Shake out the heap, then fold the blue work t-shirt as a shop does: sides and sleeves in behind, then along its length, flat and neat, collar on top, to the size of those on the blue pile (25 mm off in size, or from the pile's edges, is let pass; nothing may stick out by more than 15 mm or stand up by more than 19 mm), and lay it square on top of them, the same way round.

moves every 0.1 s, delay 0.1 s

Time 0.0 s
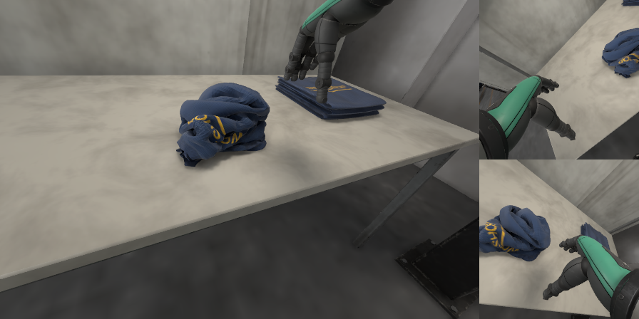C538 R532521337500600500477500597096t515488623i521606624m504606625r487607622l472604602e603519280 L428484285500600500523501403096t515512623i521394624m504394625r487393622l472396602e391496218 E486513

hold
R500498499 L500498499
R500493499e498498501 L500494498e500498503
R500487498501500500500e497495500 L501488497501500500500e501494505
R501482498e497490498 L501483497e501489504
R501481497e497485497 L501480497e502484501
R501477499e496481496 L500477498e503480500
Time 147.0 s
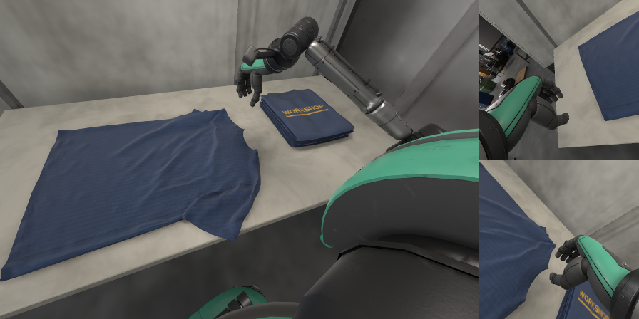C548 R512572378495600507443491581036t515521624i521572625m504572625r488572622l473574609e595558313 L374572266495600507557509418036t515479624i521428625m504428625r488428622l473425609e404568166 E465542

B528539444
B524534452
B519527461
B514521471
B509514480
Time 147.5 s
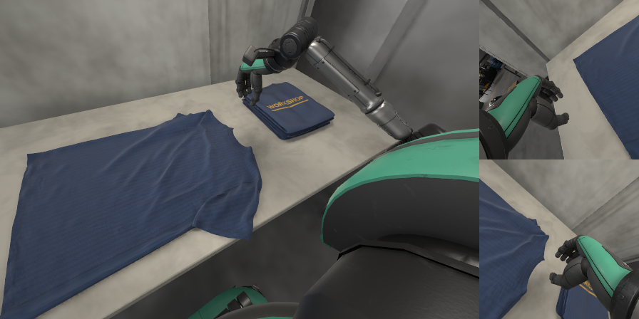C548 R512572378495600507443492581036t515521624i521572625m504572625r488572622l473574609e595558312 L374573266495600507557509418036t515479624i521428625m504428625r488428622l473425609e401568167 E465542

B505507490
hold
hold
hold
hold
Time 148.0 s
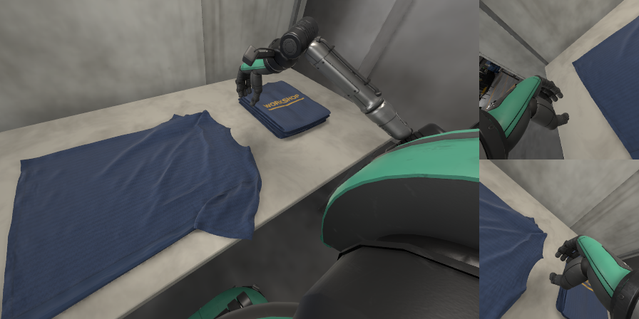C548 R512572378495600507443491581036t515521624i521572625m504572625r488572622l473574609e593558311 L374572266495600507557509418036t515479624i521428625m504428625r488428622l473425609e399568168 E465542

hold
E504500
E523499
E555497
E588495
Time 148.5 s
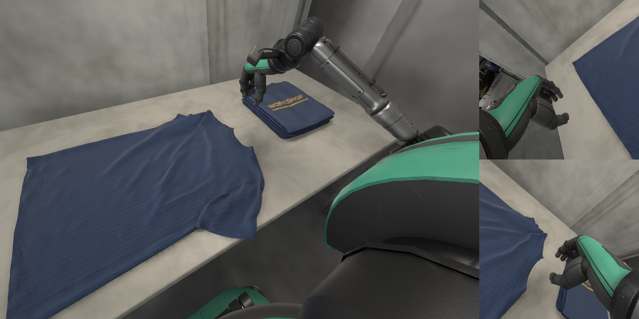C548 R518572378496600507446491584036t515521624i521572625m504572625r488572622l473574609e597558307 L376572271495600507554509416036t515479624i521428625m504428625r488428622l473425609e397568172 E467542

E610494
E613494
E594495
E560496
hold
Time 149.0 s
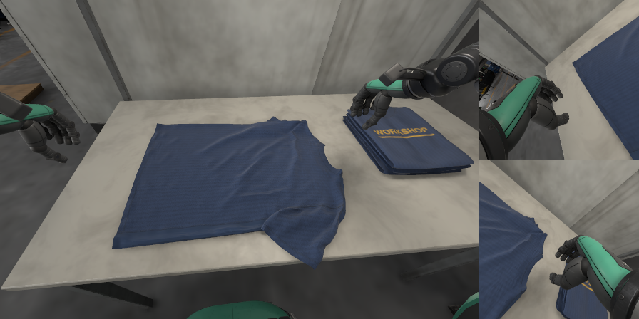C548 R587573352500600509493491599036t515521624i521572625m504572625r488572622l473574609e623558252 L412572326500600509507509401036t515479624i521428625m504428625r488428622l473425609e383568230 E496540

hold
hold
hold
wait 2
R491489508502501500500t500499500i500501500m500501500r500501500l500501500 L507489513502500500500t500503500i500497500m500497500r500497500l500497500
R483478516504502500500 L513479526504499500500
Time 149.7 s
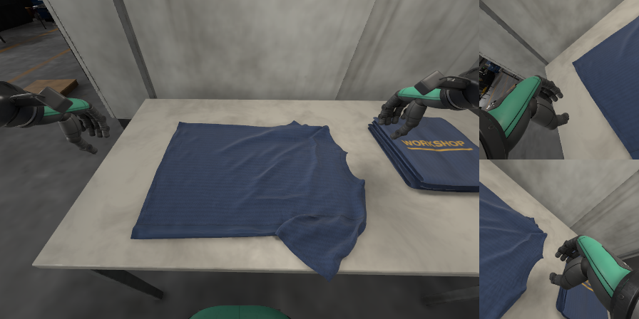C547 R595573346500600509499491600036t515521624i521572625m504572625r488572622l473574609e624558244 L418573332500600509500509400036t515479624i521428625m504428625r488428622l473425609e383568237 E500540

R477472521505502500500 L516472534505499500500
R477473522505502500500 L517473534505499500500
R477472521505502500500 L518472533505499500500
R478472520506502500500 L518472533506499500500
R478473519506502500500 L517473533506499500500
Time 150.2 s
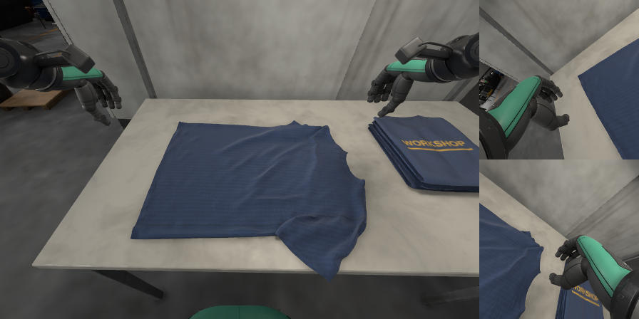C547 R585560355501599516502484599038t515520624i521573625m504573625r488573622l473575609e618560258 L426560347500599516502516401041t515481624i521425625m504425625r488425622l473422609e387564256 E500540

R478473520505502500500 L517473533506499500500
R477472521505502500500 L517473533506499500500
R479474519505502500500 L516474531505499500500
R486483512 L511483520
R495493504502501500500 L504493507502499500500
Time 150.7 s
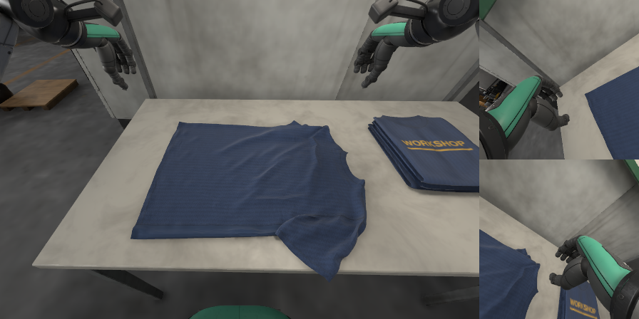C547 R574547365501597524506476597038t515520624i521573625m504573625r488573622l473575609e609558273 L434547364499597524503524403041t515481624i521425625m504425625r488425622l473422609e398560274 E500540

L500499500
hold
hold
R500502500 L500502500
R500507501e498509502 L500507501e502510502
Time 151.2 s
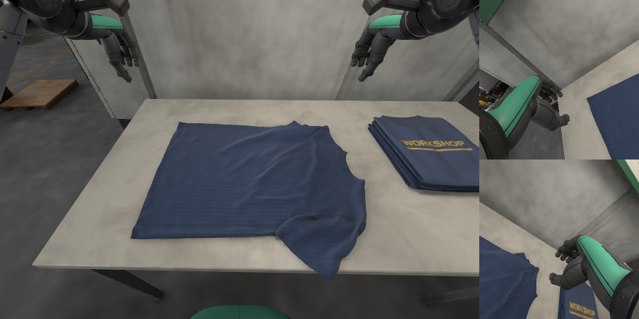C547 R573545367502597526507474596038t515520624i521573625m504573625r488573622l473575609e608557275 L435545366499597526504526403041t515481624i521425625m504425625r488425622l473422609e400559276 E500540

R500514501e497518505 L500514501e503519504
R499521501499500500500e497527507 L500521501499500500500e503527506
R500525502e498529506 L500525501e502530506
R500529501e499532505 L500529501e501532504
R500529500e500532504 L500529500e500532504
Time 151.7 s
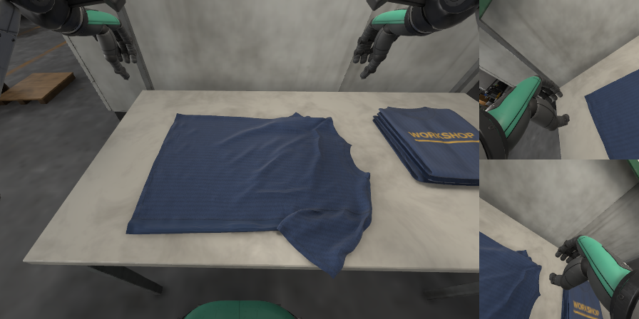C549 R573546364502597525507475596038t515520624i521573625m504573625r488573622l473575609e607559273 L435546363499597525504525403041t515481624i521425625m504425625r488425622l473422609e401561274 E500540

R500525500e500530506 L500525500e500530506
R500522500499500500500e500528508 L500522500e500528508
R500522500e500528508 L500522500e500528508
R500523500e500529507 L500523500499500500500e500528508
R500521500e500528507 L500521500e500527509
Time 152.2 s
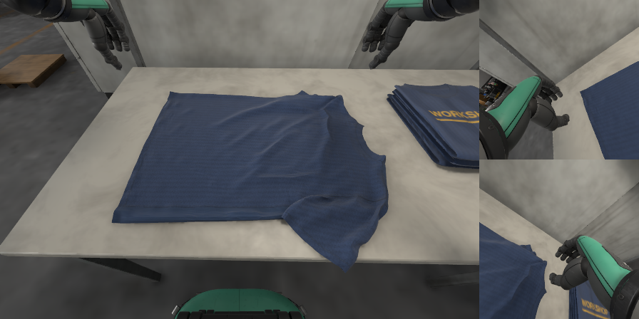C553 R573545358502597524507476597038t515520624i521573625m504573625r488573622l473575609e607560269 L436545357499597525504525403041t515481624i521425625m504425625r488425622l473422609e401562270 E500540

R500521500e500528508 L501521500e500527509
R500521500e501528508 L500521500e500528508
R499520500e501527509 L500520500e500528509
R500520500e501528509 L500520500e500528509
R500520499e501528509 L500520499e499528510
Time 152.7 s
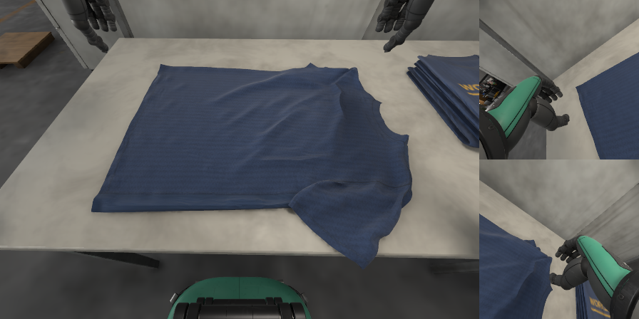C557 R573541351502597524507476597038t515520624i521573625m504573625r488573622l473575609e607559266 L436541350499597524504524403041t515481624i521425625m504425625r488425622l473422609e401561268 E500540

R500521499e500529510 L500520499e499528510
R501519499e500528510 L500519499e500528511
R500518499e500528511 L500518499e500528511
R496506504e500501498 L496502501
hold
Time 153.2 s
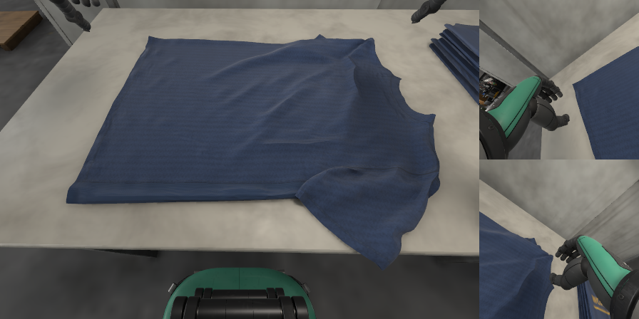C560 R573531344502596528507472596038t515520624i521573625m504573625r488573622l473575609e607556265 L436536345499597525504525403041t515481624i521425625m504425625r488425622l473422609e400559266 E500540

hold
hold
hold
R499501500 L499500500500500500500
Le494495498
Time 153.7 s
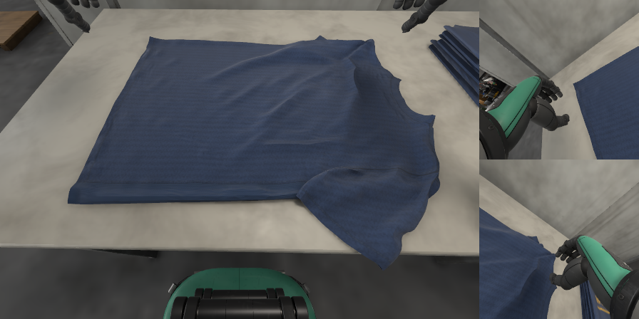C560 R573537346502597525507475597038t515520624i521573625m504573625r488573622l473575609e607558265 L435537345499597525504525403041t515481624i521425625m504425625r488425622l473422609e400559266 E500540

Le491492496
hold
hold
hold
hold
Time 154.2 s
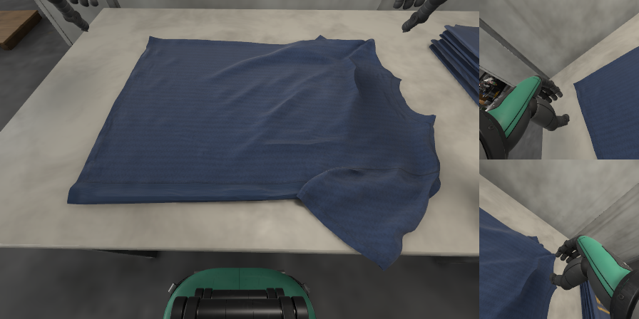C560 R573537346502597525507475597038t515520624i521573625m504573625r488573622l473575609e607558265 L435536345499597525504525403041t515481624i521425625m504425625r488425622l473422609e398557265 E500540

hold
R497506518497499500500 L503507517497501500500
R494512536495499500500 L506514534495501500500
R493516548493499500500 L507519545493501500500
R493517549493498500500 L507520546493501500500
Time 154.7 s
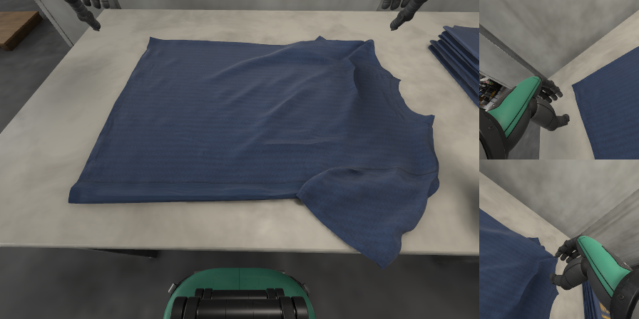C560 R571540355502598520506480598038t515520624i521573625m504573625r488573622l473575609e604557269 L436540354499598520503520402041t515481624i521425625m504425625r488425622l473422609e401556269 E500540

R493515547493498501500 L507518544493502500500
R492515546494499501500 L507518544494502500500
R492515547494499500500 L507518544494501500500
R492516548494499500500 L507519545494501500500
R493515546494498500500 L507518543494501500500
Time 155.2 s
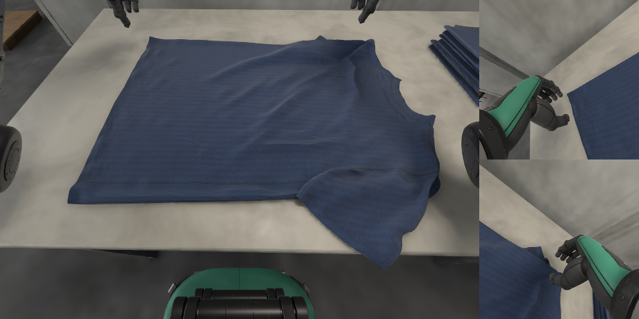C560 R568548377501600507503493600038t515520624i521573625m504573625r488573622l473575609e591549282 L440549375499600507500507400041t515481624i521425625m504425625r488425622l473422609e413551280 E500540

R493514543495498500500 L507517541494501500500
R495509529497499500500 L505511528
R497504513
R500500502 L500501502501500500500
hold
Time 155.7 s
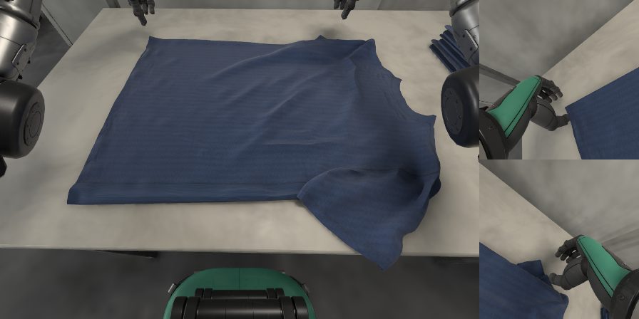C560 R565553392500600499501501600038t515520624i521573625m504573625r488573622l473575609e576536290 L443555388500600500499500400041t515481624i521425625m504425625r488425622l473422609e426540288 E500540

hold
E500495
E500475
L499499499 E500446
E500422
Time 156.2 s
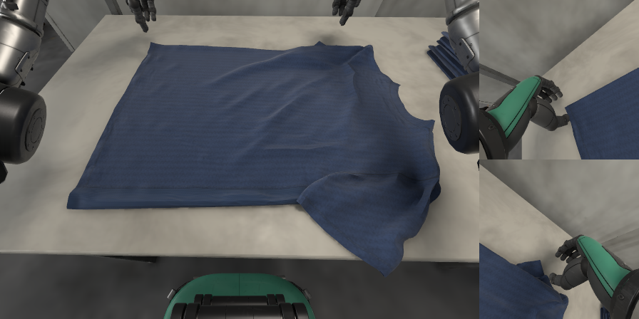C557 R565553391500600500501500600038t515520624i521573625m504573625r488573622l473575609e577537289 L443556388500600500499500400041t515481624i521425625m504425625r488425622l473422609e426541287 E500538

E500417
E500435
hold
hold
hold
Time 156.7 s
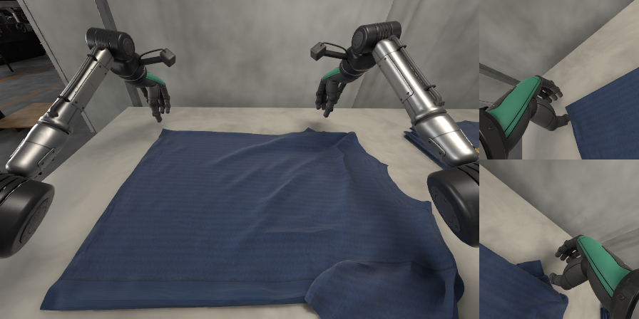C538 R565560387500600500501500600038t515520624i521573625m504573625r488573622l473575609e577544285 L442562384500600500499500400041t515481624i521425625m504425625r488425622l473422609e426548283 E500519

hold
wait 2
R495510502 L502509502
R490521504 L504519504
R486529505 L505526505
R487527506 L504525505
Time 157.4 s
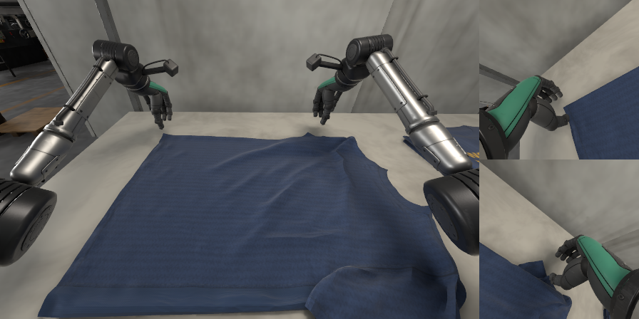C538 R563564388500600500501500600038t515520624i521573625m504573625r488573622l473575609e576546286 L443566384500600500499500400041t515481624i521425625m504425625r488425622l473422609e426550283 E500518

R491526503 L503522503
R497524501 L501519501
R500516499 L500512499
hold
R500499499500500500500
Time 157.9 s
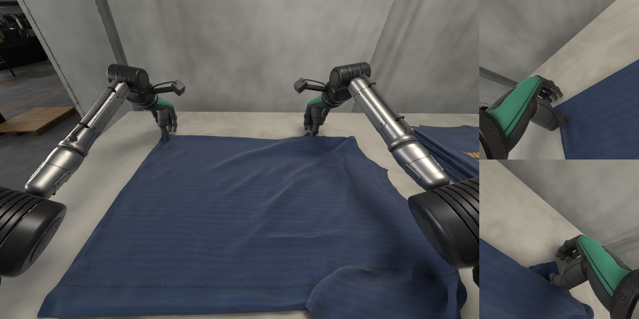C538 R559576389500600500501500600038t515520624i521573625m504573625r488573622l473575609e574551285 L444577386500600500499500400041t515481624i521425625m504425625r488425622l473422609e427554282 E500518

hold
hold
R499500500 L500500500
R499501500 L500501500
R500502500 L500502500
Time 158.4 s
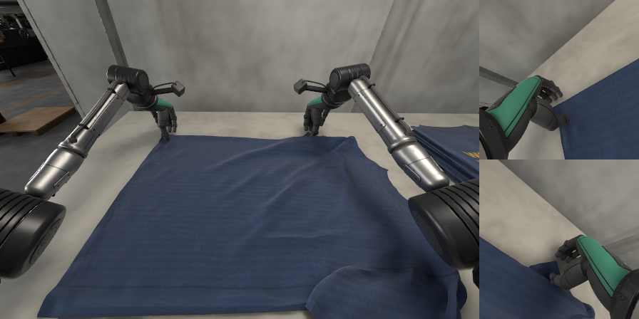C538 R559577389500600500501500600038t515520624i521573625m504573625r488573622l473575609e574552285 L444577386500600500499500400041t515481624i521425625m504425625r488425622l473422609e427554282 E500518

R500503500 L500503500
R500503500 L500503500
R500503500 L500503499
R500502499 L500503499
R500502499 L500502499
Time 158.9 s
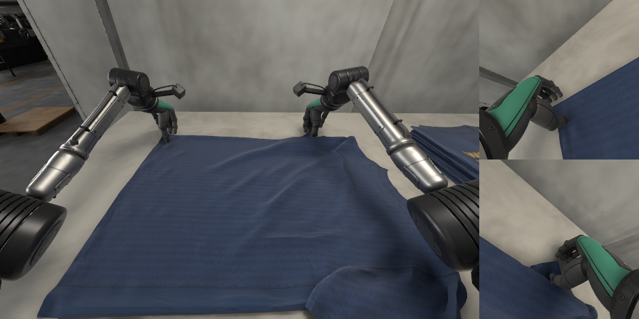C538 R559578389500600500501500600038t515520624i521573625m504573625r488573622l473575609e574552285 L444578386500600500499500400041t515481624i521425625m504425625r488425622l473422609e427555282 E500518

R500503500 L500503500
R500504500
R500504500 L500503500
Rt501500500 Lt500501500
hold
hold
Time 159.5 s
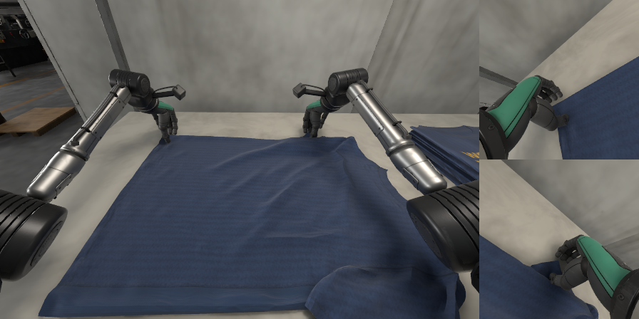C538 R559579389500600500501500600038t515521624i521573625m504573625r488573622l473575609e574553285 L444578386500600500499500400041t515481624i521425625m504425625r488425622l473422609e427555282 E500518

R500504500499500500500t500504500i500495500m500495500r500495500l500495500 L500503500t500496501i500505500m500505500r500505500l500504500
R500504499498500500500 L500503499498500500500
R500503499497500500500i500495500m500495500r500495500l500495500 L500503498497500500500t501496500i500505500m500505500r500505500l500504500
R500503499497500500500t500504500i500495500m500495500r500495500l500495500 L500504498497500500500t501494500i500505500m500505500r500505500l500505500
R500503498497500500500i500494500m500495500r500495500l500495500 L500503498498500500500i500505500m500505500r500505500l500505500
R500504497t500504500i500494500m500494500r500495500l500495500 L500503497498500500500t500495500i500506500m500505500r500505500l500505500
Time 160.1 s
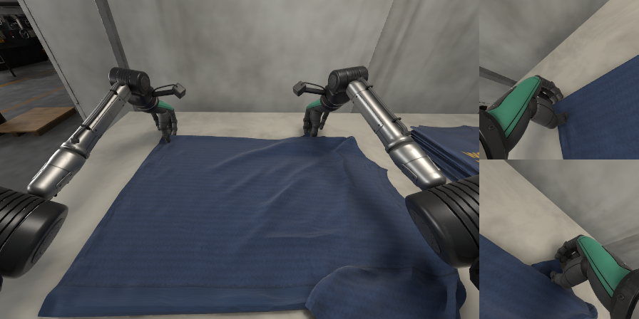C538 R559578389500600497501503600027t515525624i521568626m504566626r488566622l472568609e573551285 L444578385500600497499497400029t515475625i521431626m504432625r488432622l472429609e428554283 E500518

R500504496t500504500i500494500m500494500r500495500l500495500 L499504496t500495500i500506500m500505500r500505500l500505500
R501504496i500494500m500494500r500495500l500495500 L499503496t500495500i500506500m500505500r500505500l500505500
R501504496t500504501i500493500m500494500r500495500l500495500 L499503496t500495500i500507500m500505500r500505500l500505500
R500504497t500504500i500493499m500494499r500495500l500495500 L500504496t500495500i500507500m500506500r500505500l500506500
R500504497t500505500i500493499m500494499r500495500l500495500 L500503496t500495500i500507500m500506500r500505500l500506500
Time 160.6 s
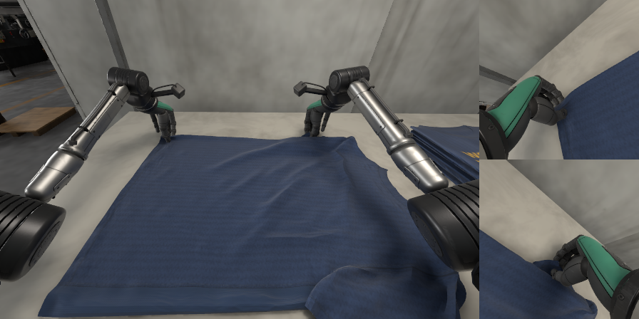C538 R559578387500600496501504600013t515530625i521559626m504557626r488558622l472560609e574552285 L444578383500600496499496400014t515468625i521439626m504440626r488440622l472437609e427555282 E500518

R500503497t500506500i500494500m500495500r500495500l500495500 L499503496t500494500i500507500m500506500r500505500l500506500
R500503497i500495500m500496500r500495500l500494500 L499504497t500494500i500508499m500506500r500505500l500506500
R500503497t500506500i500495500m500495500r500495500l500494500 L499504497t500494499i500509498m500506499r500505500l500506500
R501504498t500506500i500494499m500495500r500495500l501495500 L500503497t500493499i500508498m500507499r500505500l501506500
Rt501507500r500496500 Lm500507499r500505500l501506500
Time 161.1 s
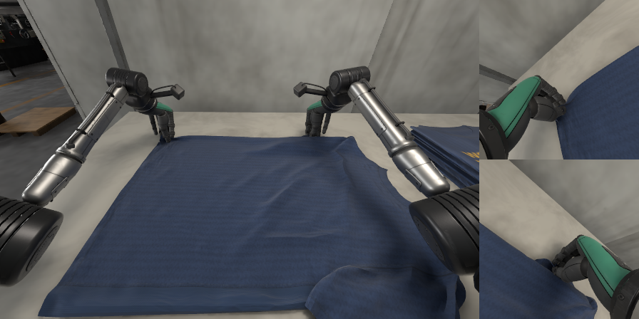C538 R559579386500600496501504600000t515537625i521552626m504550626r488550622l472551609e575554284 L444578382500600496499496400000t515462625i522447626m503448626r488448622l472446610e426557281 E500518

Rt501504499i499496499m500498499 L499504500t501484494i499510496m501505497r500505500
Rt502519493i498489496m501493497 L499504500t503469486i497518492m501508495
Rt504532485i497481491m501490494 Lt505459478i496524488m502511493
R500504500t506541478i497477488m502487493 Li495524489
Li494521490
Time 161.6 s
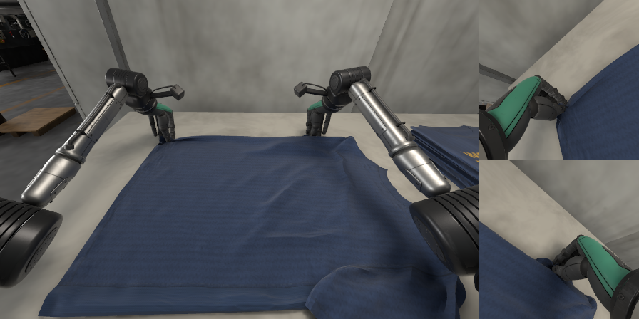C538 R559579386500600496501504600000t515539625i522550626m502547625r488547622l473549609e575554284 L444578381500600496499496400000t514458624i524449626m502450625r488453622l473451610e425557281 E500518

Ri496477489m503490494 Li495522489
Rt505538479 Lt507462479i496523489
hold
Rm502489494
R500503501 Lm503512494
R500500503502500500500 L499501501
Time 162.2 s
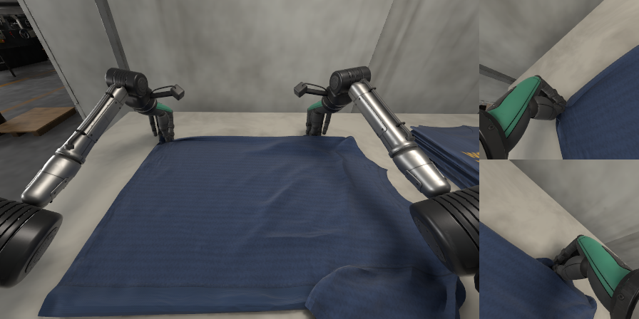C538 R559579386500600496501504600000t515540625i522550626m503547626r488547622l473549609e575554284 L444578381500600496499496400000t513458624i522449626m502450625r488453622l473451610e425557281 E500518

R500497505505500500500 L499498500501500500500t507461479
R500494506506500500500 L499496500502500500500
R500492505506500499500 L500494499
R500490504507500499500 L500493500502500500500
R500492504507500500500 L500493500502500500500
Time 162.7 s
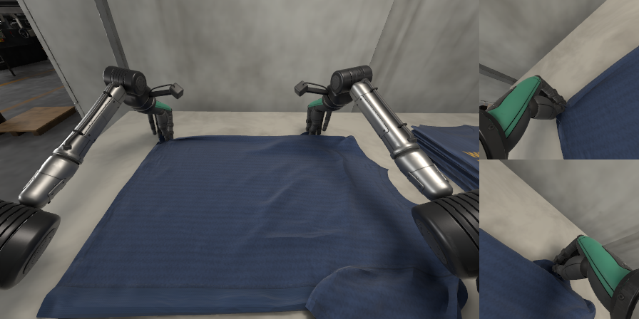C538 R559576388500600502501498600000t515540625i522550626m504548626r488547622l473549609e576555283 L444577381500600497499497400000t513458625i522449626m501450626r488453622l473451610e425557280 E500518

R501495503
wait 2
Li496524488
hold
R500500503502500500500
R500499508504501499500 Lt507461479
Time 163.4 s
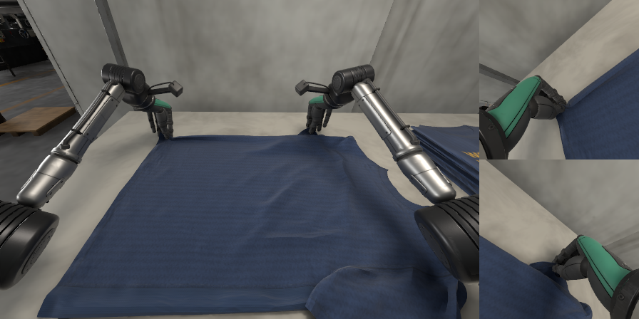C538 R559574389500600508501492600000t515540625i522550626m504548626r488547622l473549609e577556283 L444575381500600499499499400000t513458625i522449626m501450626r488453622l473451610e424557280 E500518

R501499512506501499500
R501499514507501499500
R501499515508501500500
R501498515508501500500 L500499499
R501498514508501500500
